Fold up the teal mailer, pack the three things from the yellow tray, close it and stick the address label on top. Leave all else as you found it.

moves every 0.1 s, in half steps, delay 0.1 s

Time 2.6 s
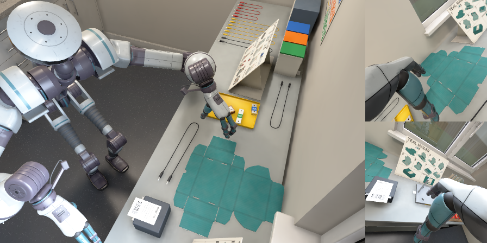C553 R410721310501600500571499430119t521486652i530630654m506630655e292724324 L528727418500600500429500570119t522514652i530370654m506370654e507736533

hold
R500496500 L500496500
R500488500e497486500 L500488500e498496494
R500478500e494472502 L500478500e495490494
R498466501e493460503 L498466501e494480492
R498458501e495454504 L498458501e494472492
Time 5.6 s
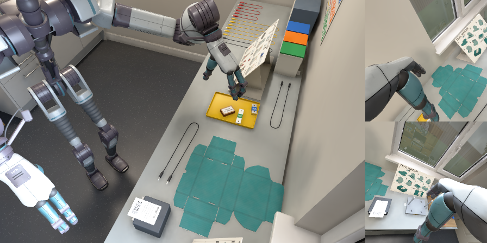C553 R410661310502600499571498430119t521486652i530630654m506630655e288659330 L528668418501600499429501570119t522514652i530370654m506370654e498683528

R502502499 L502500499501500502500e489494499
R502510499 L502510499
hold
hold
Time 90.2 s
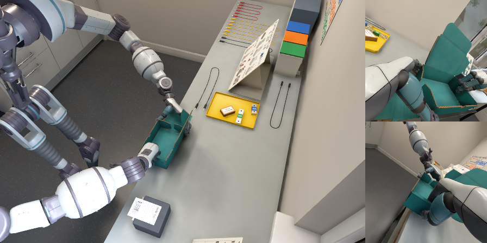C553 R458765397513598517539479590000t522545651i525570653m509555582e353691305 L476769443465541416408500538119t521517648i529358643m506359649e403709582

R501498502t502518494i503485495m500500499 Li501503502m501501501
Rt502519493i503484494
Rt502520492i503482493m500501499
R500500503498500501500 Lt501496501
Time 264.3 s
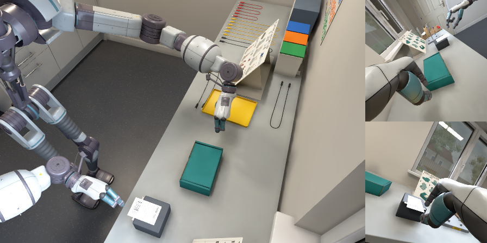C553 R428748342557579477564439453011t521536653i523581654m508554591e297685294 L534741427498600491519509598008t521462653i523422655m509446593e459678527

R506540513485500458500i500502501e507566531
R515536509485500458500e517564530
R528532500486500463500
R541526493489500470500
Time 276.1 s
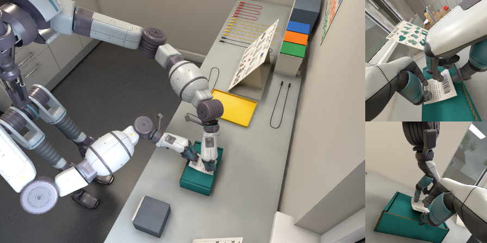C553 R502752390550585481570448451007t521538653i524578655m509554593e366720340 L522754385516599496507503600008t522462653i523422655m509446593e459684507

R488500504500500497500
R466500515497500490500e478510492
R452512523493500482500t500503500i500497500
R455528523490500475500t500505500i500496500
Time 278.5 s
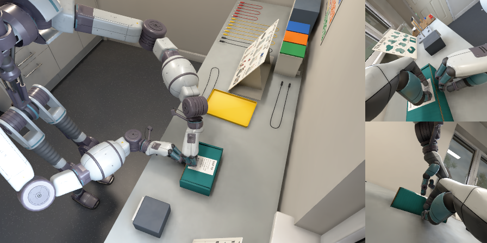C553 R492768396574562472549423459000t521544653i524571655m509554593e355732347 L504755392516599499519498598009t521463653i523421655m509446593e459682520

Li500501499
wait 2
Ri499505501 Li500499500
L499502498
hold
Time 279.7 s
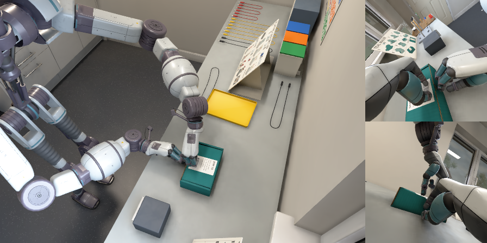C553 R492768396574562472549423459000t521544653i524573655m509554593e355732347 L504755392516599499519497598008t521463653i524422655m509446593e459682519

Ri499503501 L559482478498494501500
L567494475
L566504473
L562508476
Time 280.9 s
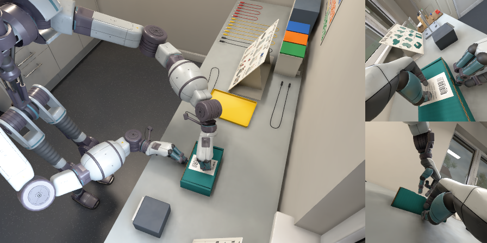C553 R492768396574562472549423459000t521544653i524574656m509554593e355732347 L517755387516599498515499599009t521463653i523422655m509446593e460683508

L457512519
Ri500499499 L455512518i500500499e496498534
L455512518
L460512517
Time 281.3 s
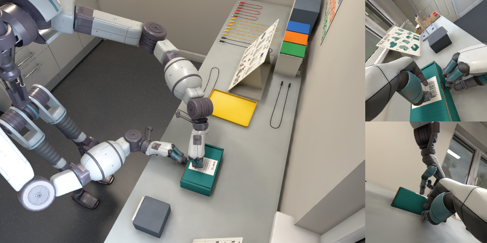C553 R492768396574562472549423459000t521544653i524573655m509554593e355732347 L508755390516599498515499599008t521463653i523422654m509446593e459683516

L472510512
Lt500499500i499498501
Lt500494499i500503500m500500498
Lt501489497i501508498m500501496
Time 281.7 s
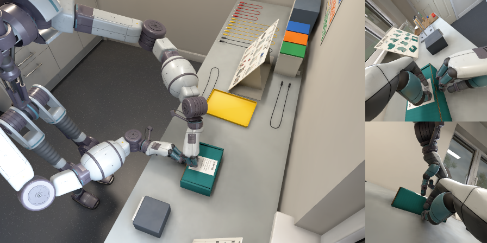C553 R492768396574562472549423459000t521544653i524572655m509554593e355732347 L504755392516599498516499599008t521462653i523422654m509446593e458683520

Lt500501500i500499500m500500501
Li500498501m500500502
Li499495502
L499488511502498499500t500507501i499490502
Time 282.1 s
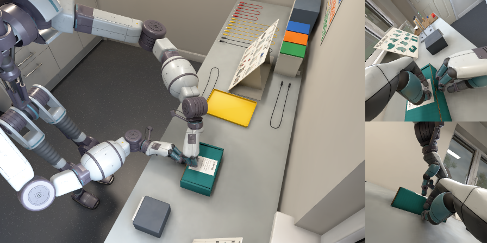C553 R492768396574562472549423459000t521544653i524572655m509554593e355732347 L504755392516599499516499599005t521460653i524425654m509446593e458683520

L500454526502496499500t500509500i498485501
L507434548500490500500t500511500i498485500
L519440572497480502500t500511500e494464576
L525470592495470504500t500510500i499494499e487474590
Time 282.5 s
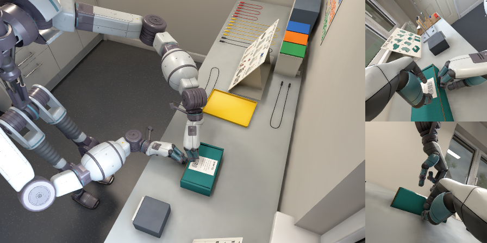C553 R492768396574562472549423459000t521544653i524572654m509554593e355732347 L505746398516599499511499599023t521471653i522408655m509446593e459679526

L533484602495464504500e478482594
R482488494501498504500 L535492605494462505500i500499500e471486595
R448460483503492507500 L537492604493462503500e467484590
R420444467504486512500t500495500i499505500 L535494605494462502500e466484586
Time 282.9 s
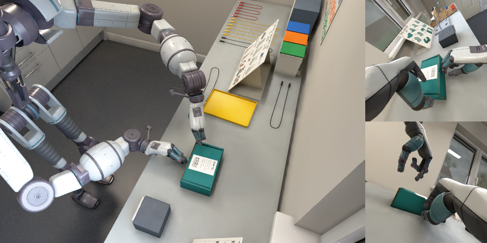C553 R490766396573563473551424459000t521544653i524572655m509554593e355731346 L512743419514599499485503599033t521479653i521405655m509446593e455675544

R414442453501482514500t500491500i499508500 L533492602494462502500e466486579
R426444436500480516500t501489500i499511500e431434388 L536498599495462504500e467488570
R438446422498478517500t501489500i499511500e432416386 L542508597498462504500e469490558
R444450414497478518500t500492500i499508500e429404388 L545520592499462506500e475494546
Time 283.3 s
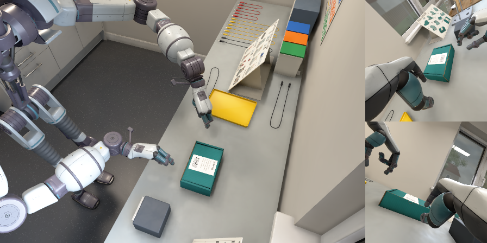C553 R474754386569570482562430466013t521534653i523582654m509554593e341722326 L518742439512599498460506591033t521479653i522405655m509446593e448672560

R445450408497478518500e425394393 L547524585499462506500e477496536
R444450407498476520500e421386402 L548526582499462506500
R444450407498476520500e417380413 L546526583499462506500
R443450410498476520500e416378424 L546528583501460507500
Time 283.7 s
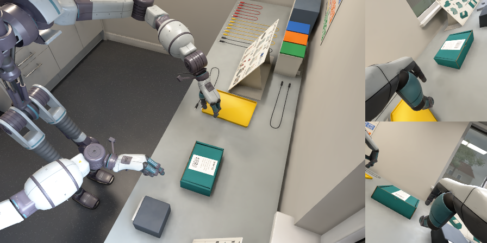C553 R462745368562578490575438478022t521528653i522588654m509554593e327702304 L528747457508600500437505577033t521479653i522405655m509446593e443671568

R443450410498476520500e415376435 L548526582501460507500
R443450410498476520500e415376445 L549528584501462507500
R445448408498476520500e415376458 L549526584501462504500
R446450410498476520500e419382470 L545526582501462504500
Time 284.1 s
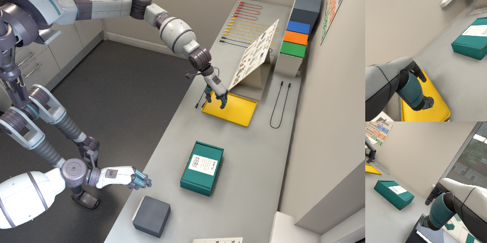C553 R451735351553585497585447493022t521528653i522588654m509554593e310678291 L537752474502600500418501557033t521479653i522405655m509446593e440671572

R448452413499478518500e427392479 L543526576501464504500
R455460428500482516500 L537524565501470504500
R475476456500488510500 L523516538500482503500
hold
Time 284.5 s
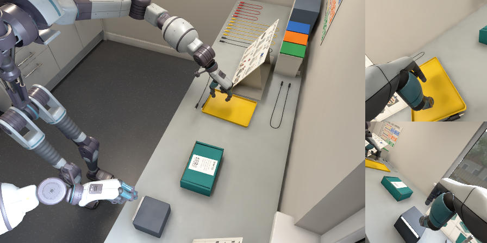C553 R440725335543590503590457506022t521528653i522588654m509554593e294655286 L545756489498600500407498536033t521479653i522405655m509446593e439672573

hold
hold
hold
hold
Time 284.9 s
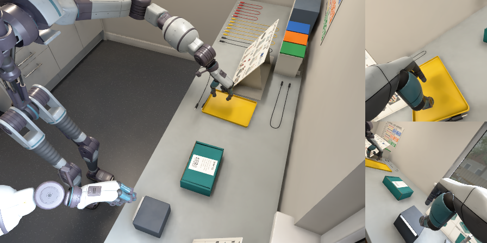C553 R440726335542591503591458507022t521528653i522588654m509554593e294655286 L545757489498600500407498536033t521479653i522405655m509446593e439673573

L498500501
L498498501
hold
hold
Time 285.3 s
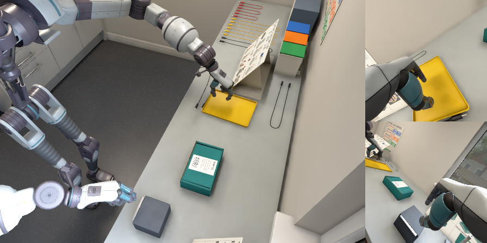C553 R440726335542591503591458507022t521528653i522588654m509554593e294655286 L545756489498600500407498536033t521479653i522405655m509446593e439672573

hold
L503528500501500502500
L504554499
L503568498
L504554499
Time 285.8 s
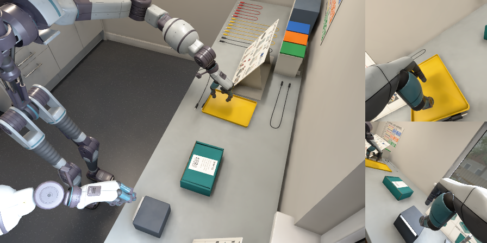C553 R440726335542591503591458507022t521528653i522588654m509554593e294655286 L545761489497600501407497536033t521479653i522405655m509446593e439675571

R500498500 L501542502502500499500
L500532500
L504518492500498500500
L507514487501494502500
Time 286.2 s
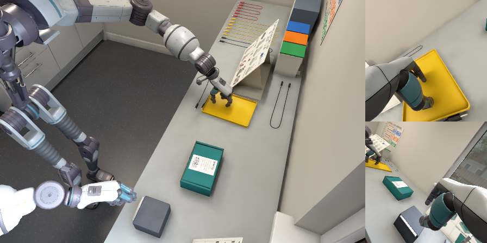C553 R440726335542591503591458507022t521528653i522588654m509554593e294655286 L546770489498600501407498536033t521479653i521406655m509446593e440679569

L511514481501494502500i500498500
L511514478501494502500
L511514478501494502500i499495501e514504476
L508508481502494503500i499493501
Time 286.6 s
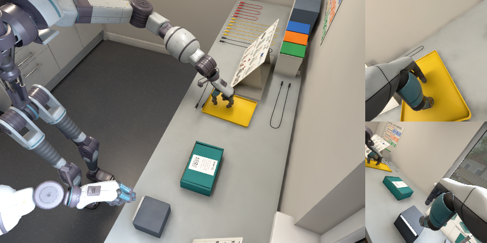C553 R440726335542591503591458507022t521528653i522588654m509554593e294655286 L548770486499600501405499532031t521479653i522409654m509446593e441680566

L501484489i499492501
L488458497i499493501
L455444505i500498500
L418450512i500502500
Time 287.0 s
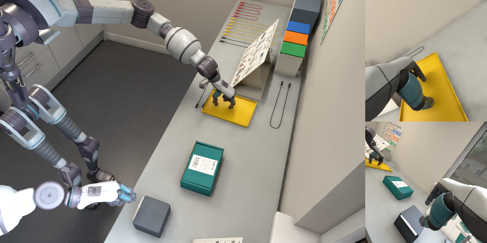C553 R440726335542591503591458507022t521528653i522588654m509554593e294655286 L548767483498600502404497529035t521479653i521402655m509446593e442679565

L396474517498496501500
L396488517498490501500i500502500
L400506519500486503500e462480551
L410512516501484502500e468484541
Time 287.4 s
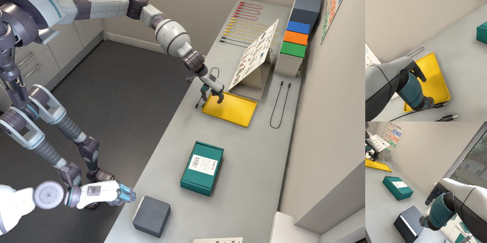C553 R440725335542591503590458507022t521528653i522588654m509554593e294655286 L530760486498600501404498526034t521479653i521404655m509446593e434674578

L443510509
L474508503500496503500
hold
hold
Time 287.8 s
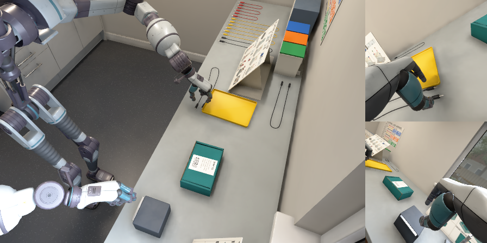C553 R440726335542591503591458507022t521528653i522588654m509554593e294655286 L518762488498600501402498519034t521479653i521404655m509446593e429672584

hold
hold
L492504525
L482510548
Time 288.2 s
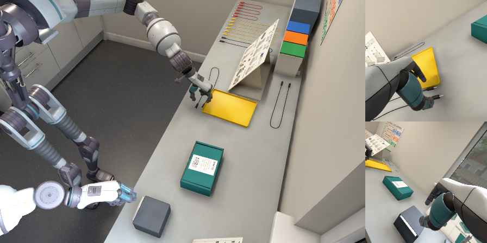C553 R440726335542591503591458507022t521528653i522588654m509554593e294655286 L518762488497600501402497519034t521479653i521404655m509446593e429672584

L479516557
L481520546
L490528526
L497534510
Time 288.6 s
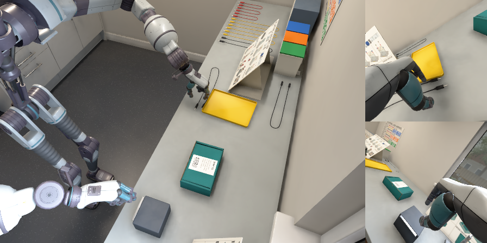C553 R440726335542591503591458507022t521528653i522588654m509554593e294655286 L514764497497600501402497519034t521479653i521404655m509446593e424669589

L508528494
L515514490
L521504488
L520502487
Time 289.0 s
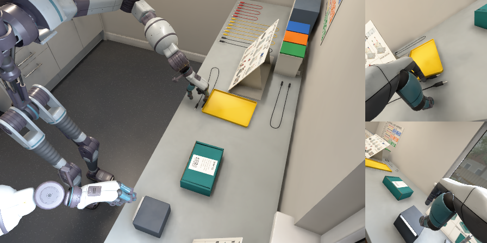C553 R440726335542591503591458507022t521528653i522588654m509554593e294655286 L515769498497600501402497519034t521479653i521404655m509446593e425671588

L516500482
L511500478
L507500474
L504502473
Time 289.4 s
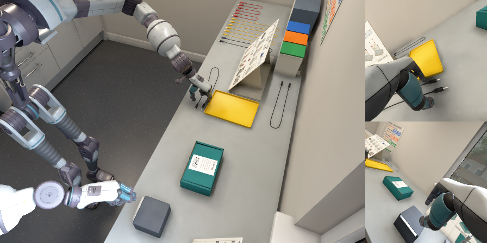C553 R440726335542591503591458507022t521528653i522588654m509554593e294655286 L519770495497600501402497519034t521479653i521405655m509446593e427673585

L498502476
L493504478e510504490
L492502486
Li500500499
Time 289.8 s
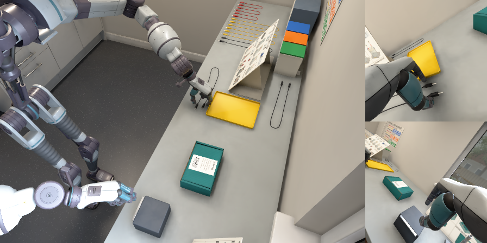C553 R440726335542591503591458507022t521528653i522588654m509554593e294655286 L519770490497600501402497519034t521479653i521405655m509446593e429675582

L500498500500498500500
hold
Li500500501
L500502497500502500500
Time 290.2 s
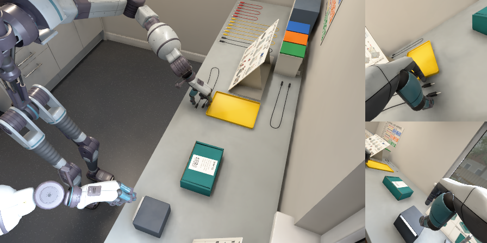C553 R440726335542591503591458507022t521528653i522588654m509554593e294655286 L518770489497600501402497518034t521479653i521405654m509446593e430675582

L498504494500506500500
L497504493501510502500
L497504493501510502500
L498504494500508503500
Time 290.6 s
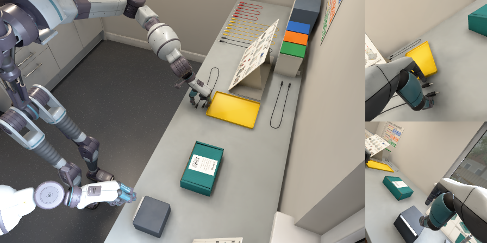C553 R440726335542591503591458507022t521528653i522588654m509554593e294655286 L518771488497600501403496523033t521479653i521405655m509446593e430675582

Li500500499
L500502500500502500500i500499499
hold
Lt500497500i500503500
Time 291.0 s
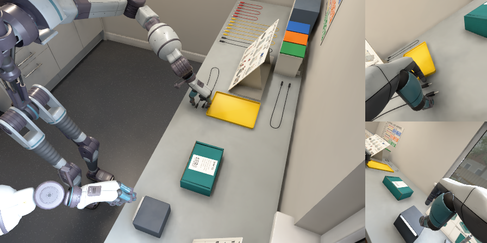C553 R440726335542591503591458507022t521528653i522588654m509554593e294655286 L518771487496600501403496526033t521479653i521406654m509446593e430675582

Lt500493500i501507501
Lt500491500i501510501
Lt500489500i501511500
Lt500490500i501511500
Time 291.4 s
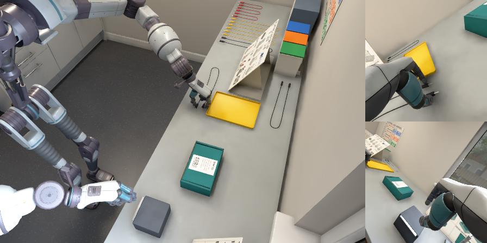C553 R440726335542591503591458507022t521528653i522588654m509554593e294655286 L518771487497600501403496526022t521472653i522413655m509446593e430675582

Lt500490500i501511500
Lt500491500i501505500
Lt500497500i501505500
Lt500501500
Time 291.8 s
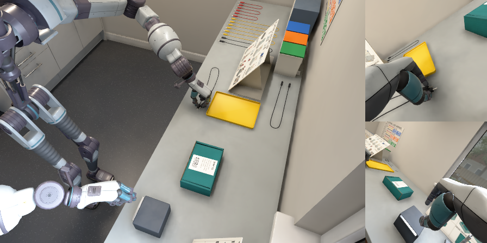C553 R440726335542591503591458507022t521528653i522588654m509554593e294655286 L518771487496600501403496526006t521460653i524423655m509446593e430675582

Lt500499499i501506498m500500498
Lt501496499i501506498m500500496
Lt501494498i501506498
Lm500500496
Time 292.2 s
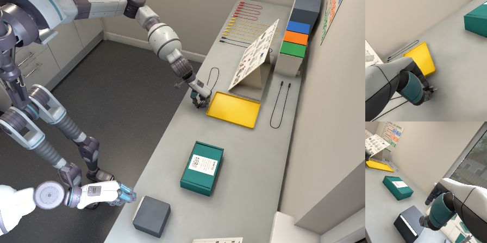C553 R440726335542591503591458507022t521528653i522588654m509554593e294655286 L518771487496600502403496526004t522461653i524426654m509446589e430675582

Li500505499m500500496
Lm500500496
hold
hold
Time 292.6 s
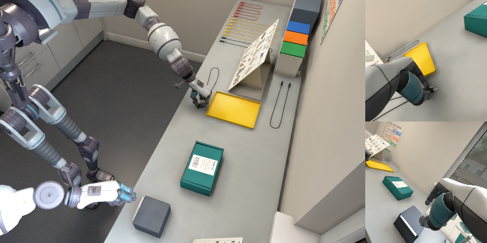C553 R440726335542591503591458507022t521528653i522588654m509554593e294655286 L517771487496600502403496526003t522460652i524427655m509446585e430675582

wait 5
Lt501496500
hold
hold
hold
hold
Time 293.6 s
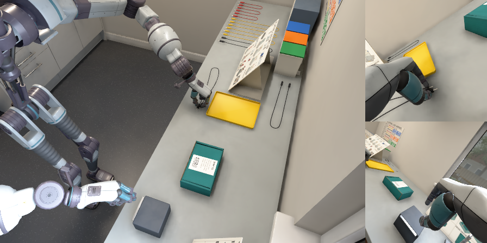C553 R440726335542591503591458507022t521528653i522588654m509554593e294655286 L518771487496600501403496526003t522460653i524427655m509446585e430675582

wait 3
L492502483
L483502465
L473502447t501496499
L470502440500502500500t501495499i501504499
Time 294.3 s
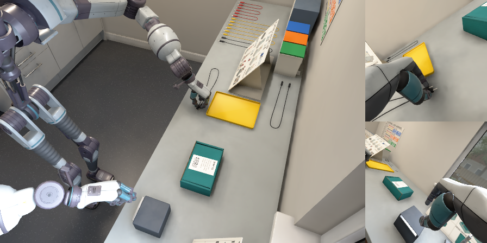C553 R440726335542591503591458507022t521528653i522588654m509554593e294655286 L516771484496600501403496526002t521459653i524428654m509446585e431676581

L463502425498504501500
L461502416500506500500e520524464
L459504410500506500500i500504499e523524458
L459502410500506500500
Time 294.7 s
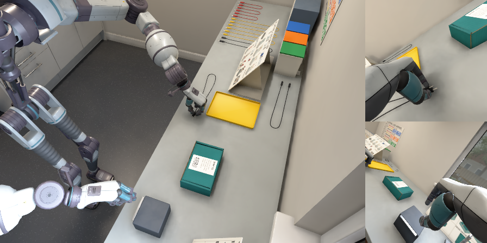C553 R440726335542591503591458507022t521528653i522588654m509554593e294655286 L509771471496600501404496528001t521458653i525428654m509446585e433681575

L457504411501506502500
L457504411500508500500t502496499
L456504410500508500500
L457504411498506501500m500500499e520530445
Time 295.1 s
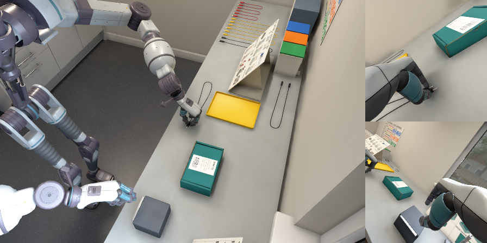C553 R440726335542591503591458507022t521528653i522588654m509554593e294655286 L501770453496600502405496532000t521458653i524429654m509446585e437687566

L459504410500506503500e523528438
L462504408e520530435
L462504405500504500500e519534431
L462504408e518534429
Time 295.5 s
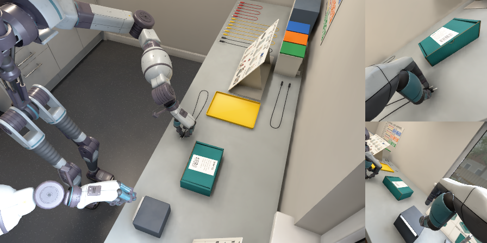C553 R440726335542591503591458507022t521528653i522588654m509554593e294655286 L494770436496600502407495536000t521458653i524429654m509446584e441692555

L463504409500504500500e515532426
L463504406e513530423
L463504406500504500500t502496499e512530422
L465504408e510530420
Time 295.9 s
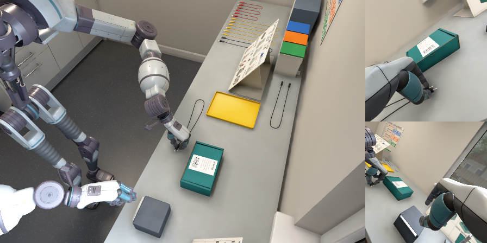C553 R440725335542591503591458507022t521528653i522588654m509554593e294655286 L487770418496600502407495538000t521458653i524429654m509446584e445698541

L465504408e508528420
L465504408500502500500e506524418
L464504411500504500500e503522421
L465504415e501520425
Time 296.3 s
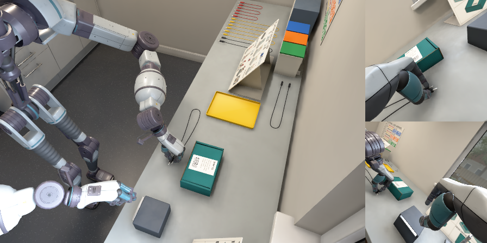C553 R440726335542591503591458507022t521528653i522588654m509554593e294655286 L480770400496600502408495539000t521458653i524429654m509446584e447703525

L474504429e499516434
L479504442e498512446
L484504451e497510454
L482504455e498508458
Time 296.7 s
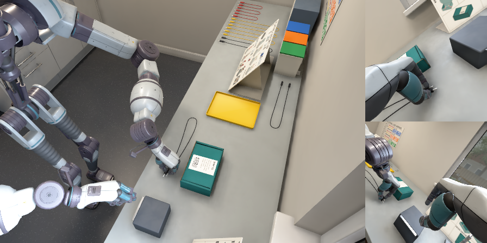C553 R440726335542591503591458507022t521528653i522588654m509554593e294655286 L475770386496600502409495540000t521458653i524429654m509446584e447706512

L489504470
hold
Lt502495499
hold
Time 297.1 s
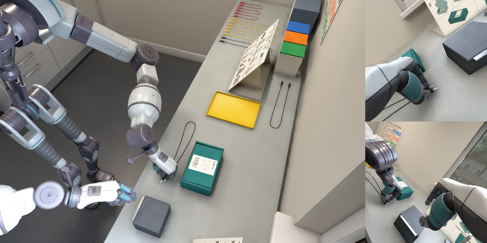C553 R440726335542591503591458507022t521528653i522588654m509554593e294655286 L473770380496600503409495540000t522458653i524429654m509446584e447707506

hold
L500500500t502496499
hold
Lt502496499
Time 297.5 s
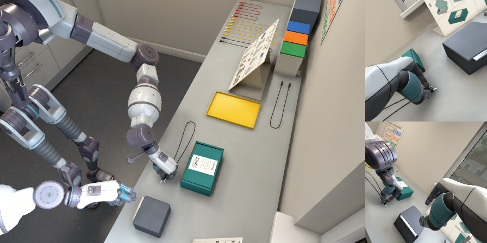C553 R440726335542591503591458507022t521528653i522588654m509554593e294655286 L472770380496600502409496540000t522458653i524429654m509446584e447707506

L502502499
L500500500
hold
hold
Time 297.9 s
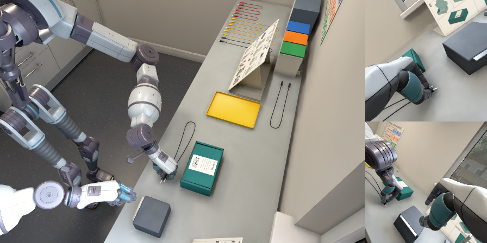C553 R440726335542591503591458507022t521528653i522588654m509554593e294655286 L472770380496600502409495540000t523457653i524429654m509446584e447707506

hold
Li500502500
Lt500499500i500501500
Lt500501500i500499500
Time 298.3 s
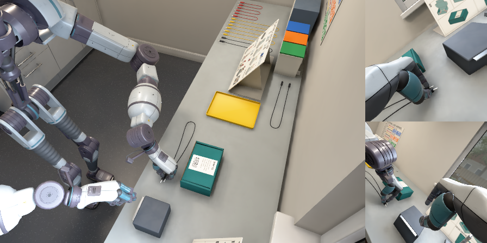C553 R440726335542591503591458507022t521528653i522588654m509554593e294655286 L472770380496600502409496540000t523457652i524429654m509446584e447707507

hold
Lt500501500i500499500
Lt500502500i500498500
Lt500504500i499496500
